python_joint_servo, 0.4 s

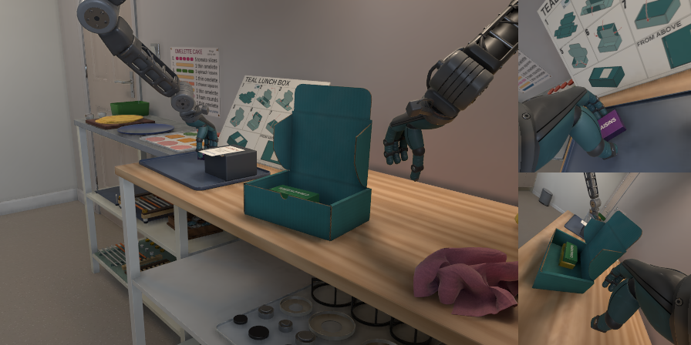R joints -36 55 -102 96 -95 -88 120, -187 -241 1013, 19 -1 -98, 91 39 17, 60, tips 15 9 125, 21 84 125, 4 84 125, -12 84 122. L joints 23 51 -76 83 5 -19 60, 429 273 889, 0 0 -100, -93 36 0, 57, tips 15 -11 124, 21 -83 125, 4 -83 126, -13 -84 122. Torso joints 744. Base. Camera -1119 -41 1250, 96 9 -27, 9 -100 0
right.servo_j([-0.625, 0.954, -1.786, 1.669, -1.667, -1.528, 2.102])
right.gripper.move(0.060)
right.move_thumb(0.015, 0.009, 0.125)
right.move_index(0.021, 0.084, 0.125)
right.move_middle(0.004, 0.084, 0.125)
right.move_ring(-0.012, 0.084, 0.122)
left.servo_j([0.409, 0.883, -1.321, 1.450, 0.081, -0.337, 1.041])
left.gripper.move(0.057)
left.move_thumb(0.015, -0.011, 0.124)
left.move_index(0.021, -0.083, 0.125)
left.move_middle(0.004, -0.083, 0.126)
left.move_ring(-0.013, -0.084, 0.122)
torso.move(0.744)
base.move(0.000, 0.000, 0.000)

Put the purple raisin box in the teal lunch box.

left.servo_j([0.399, 0.865, -1.314, 1.420, 0.068, -0.323, 1.042])
left.gripper.move(0.058)
left.move_index(0.021, -0.084, 0.125)
